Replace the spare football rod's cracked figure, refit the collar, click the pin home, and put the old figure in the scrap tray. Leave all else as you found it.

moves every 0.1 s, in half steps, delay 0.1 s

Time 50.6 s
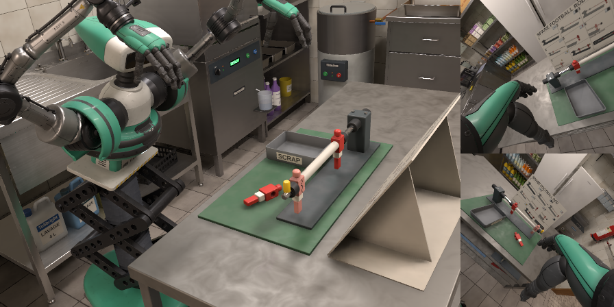C528 R450583509500600500591500458096t515488623i521606624m504606625r487607622l472604602e358579503 L532588578500600501409500542096t515512623i521394624m504394625r487393622l472396602e488586656

hold
B501497500
B504487498
B507474497
B511462495
R496504485 L496500485 B514452494
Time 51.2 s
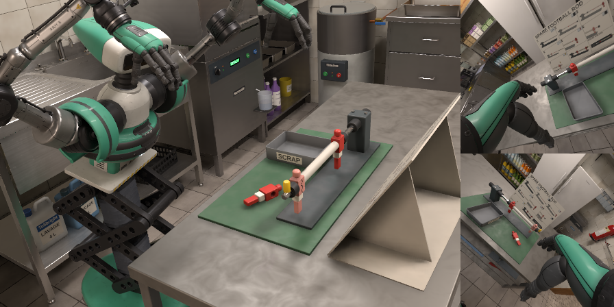C528 R447583497500600500590500457096t515488623i521606624m504606625r487607622l472604602e355579494 L530588565500600500410500543096t515512623i521394624m504394625r487393622l472396602e487587646

B517444493
B518438493
B519436492
B518436492
B517440492
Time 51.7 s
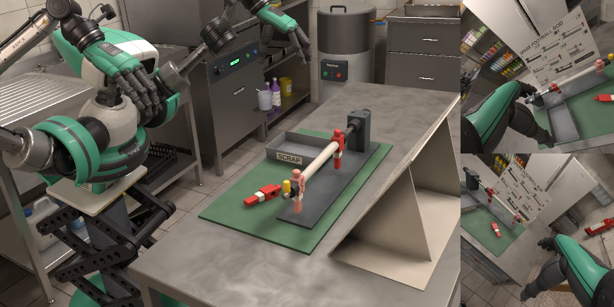C528 R440583466500600500589500455096t515488623i521606624m504606625r487607622l472604602e347579463 L524588531500600501411500545096t515512623i521394624m504394625r487393622l472396602e483586611

B515446493
B513455494
B510466496
B507479497
hold
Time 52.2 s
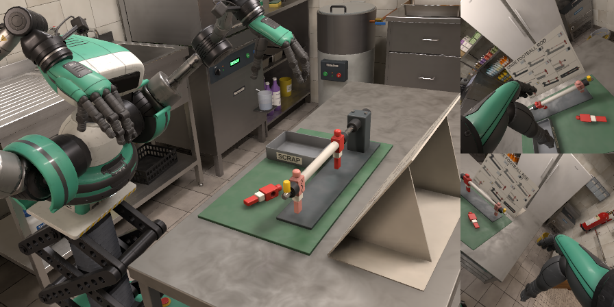C528 R433583442500600501588500453096t515488623i521606624m504606625r487607622l472604602e341579442 L519588506500600501412500547096t515512623i521394624m504394625r487393622l472396602e479586588

hold
hold
hold
hold
hold
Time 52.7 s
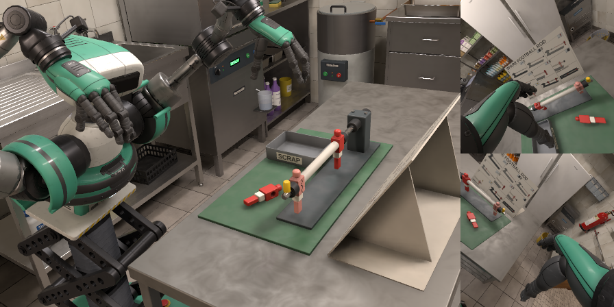C528 R434583443500600500588500453096t515488623i521606624m504606625r487607622l472604602e341579442 L519588507500600501412500547096t515512623i521394624m504394625r487393622l472396602e479586588

hold
hold
E504502
E524509
E554521
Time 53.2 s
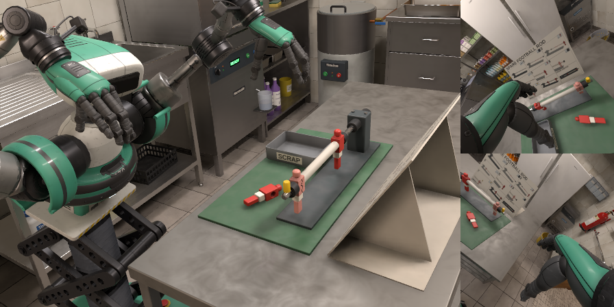C528 R434583443500600500588500453096t515488623i521606624m504606625r487607622l472604602e341579442 L519588507500600501412500547096t515512623i521394624m504394625r487393622l472396602e479586588

E581532
E590536
E575530
hold
hold
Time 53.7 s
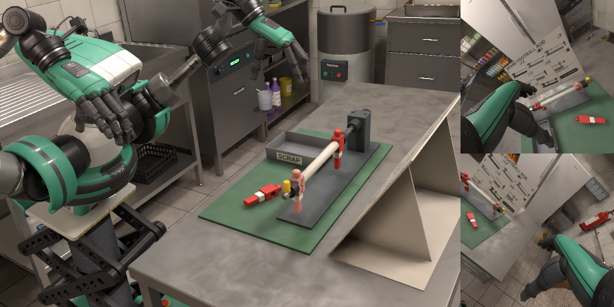C528 R434583443500600500588500453096t515488623i521606624m504606625r487607622l472604602e341579442 L519588507500600501412500547096t515512623i521394624m504394625r487393622l472396602e479586588

hold
hold
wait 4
Ri501500500r500494501l500499500
Ri502500500m501500500r500467498l502482507
Rm502500500r502439474l505451500
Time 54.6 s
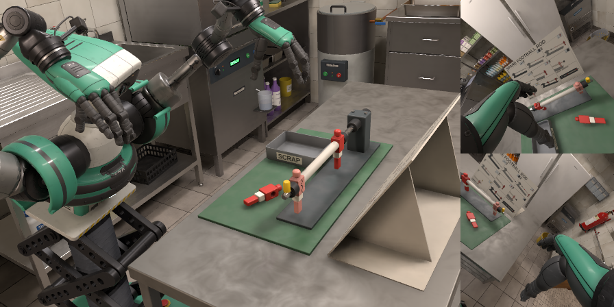C528 R434583443500600500588500453096t515488623i522605624m504606625r487594623l472599605e341579442 L519588507500600501412500547096t515512623i521394624m504394625r487393622l472396602e479586588

Rm502500500r502447453l507439474
Ri501500500r504472453l505458452
Rl503486463
Rr500499492l500500482
Rr500500498l500501496
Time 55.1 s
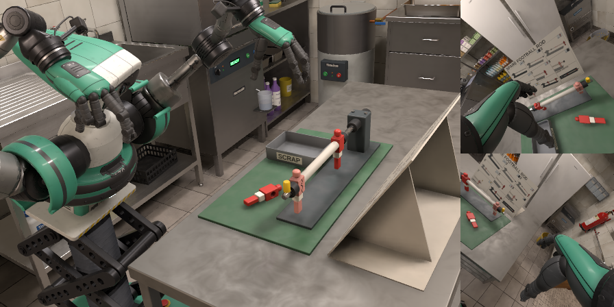C528 R434583443500600500588500453096t515488623i524605624m506606625r490539570l478538563e341579442 L519588507500600501412500547096t515512623i521394624m504394625r487393622l472396602e479586588

Rr500500498l500501497
Rr500500498 Li498500500m500512501r500507501l500501501
Rr500500498 Li496500500m500543488r500533498l501518507
Rl501500500 Li495500500m501558464r501561474l505549500
Rr500501499 Lm502542455r502553453l507561474
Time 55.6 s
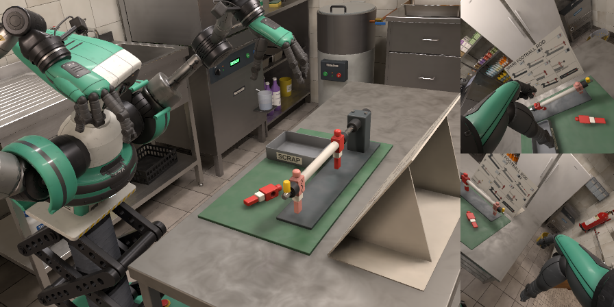C528 R434583443500600500588500453096t515488623i524605624m506606625r490539568l478539560e341579442 L519588507500600501412500547086t515512623i518395624m504427619r488418621l473409608e479586588

Rr500501499 Li498500500m502517467r499527453l505541454
Lm501504487r501506475l502514463
Lm500502493r501501493l500499483
Lm500500496r501500498l500499494
Lm500500497r501500498l500499497
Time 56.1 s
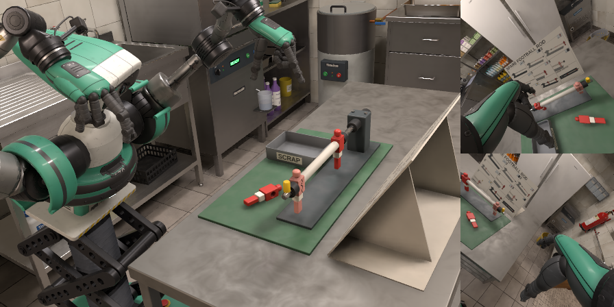C528 R434583443500600500588500453096t515488623i524605624m506606625r490540567l479539560e341579442 L519588507500600501412500547071t515512623i515394624m506457575r490460570l478461562e479586588

R496500495500502500500 Lr500500498
R490500486501504497500 Lr500500497l501500499
R482500476505508494500
R475500466506510494500e475520495
R469504455508514493500e469524495
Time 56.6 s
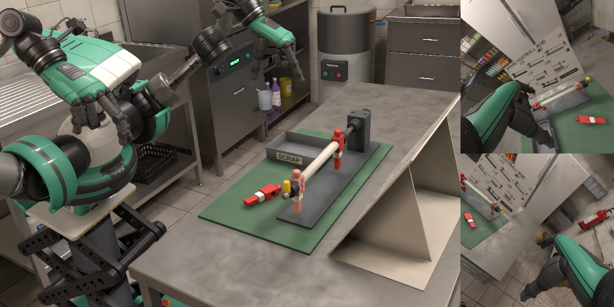C528 R431583439503600503586499449096t515488623i524605624m506606625r490540567l479539560e338582440 L519588507500600501412500547071t515512623i515394624m506457575r490460567l479460560e479587588

R464508450510516491500e466534492
R460514445512516490500e466544485
R459522442514516490500e467552481
R461528441516516491500e469556480
R464536444518516490500e474562477
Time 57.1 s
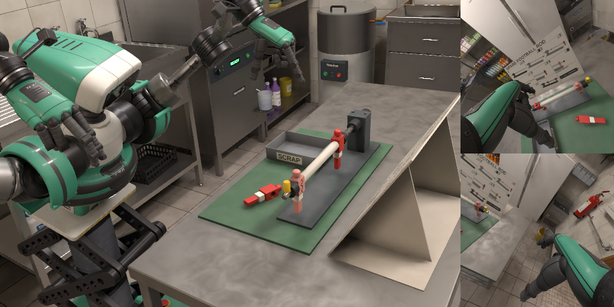C528 R421588425513598513578498437096t515488623i524605624m506606625r490540567l479539560e329594436 L519588507500600501412500547071t515512623i515394624m506457575r490460567l479460560e479586588

R472542450520512490500e482570474
R483548457520508492500e491572471
R496556468521506494500e503572470
R513556481519502494500
R527556494518496497500e531570463
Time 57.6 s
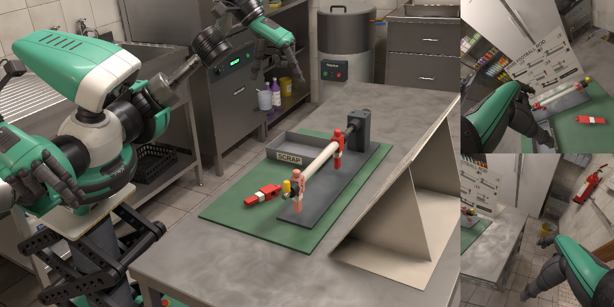C528 R419601417523593530573504432096t515488623i524605624m506606625r490540567l479539560e328613429 L519588507500600501412500547071t515512623i515394624m506457575r490460567l479460560e479587588

R540552508514492498500e541560464
R553546523511488501500
R562538539507486502500e565542465
R568530550503484503500e570526470 Le497494505
R569520562497482503500e572510476
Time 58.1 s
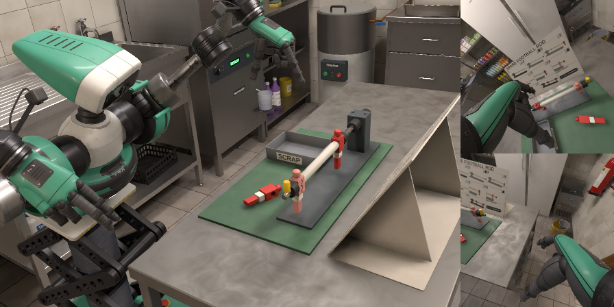C528 R431611422519590540579510440096t515488623i524605624m506606625r490540567l479539560e342625420 L519588507500600501412500547071t515512623i515394624m506457575r490460567l479460560e479586588

R570512572489480505500e581500477 Le503506495
R568510577485480507500e576486483
R559506576483484505500e574478490
R551500576480486504500e568468496
R541500573478486505500e559458501
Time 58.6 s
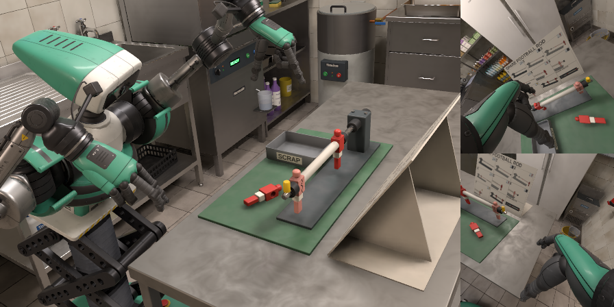C528 R449614442507595530588508453096t515488623i524605624m506606625r490540567l479539560e362622416 L520588507500600501412500547071t515512623i515394624m506457575r490460567l479460560e479587588

R533498567476488505500e553456502
R529500560476490503500e545458511
R524500551476494503500e539458511
R519500542478496503500e531460511
R513502534482496501500e524468511
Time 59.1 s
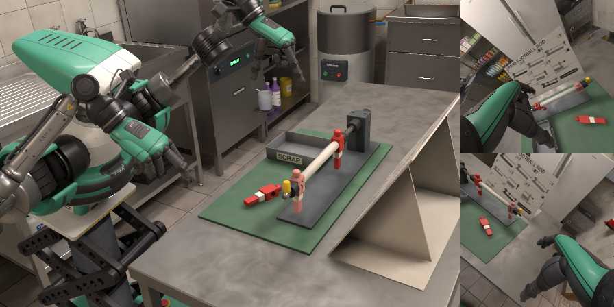C528 R456614455501600510591503459096t515488623i524605624m506606625r490540567l479539560e374611418 L519589507500600501412500547071t515512623i515394624m506457575r490460567l479460560e479586588

R510500526484498501500e518470511
R506500519488498502500e513478509
R504498511492498500500e508486506
R502500506e503496501
Re501496502
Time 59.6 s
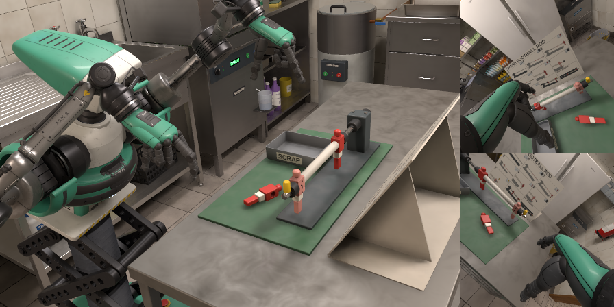C528 R458615459500600500592500461096t515488623i524605624m506606625r490540567l479539560e377606419 L519588507500600501412500547071t515512623i515394624m506457575r490460567l479460560e479587588

hold
hold
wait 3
R497498499
hold
hold
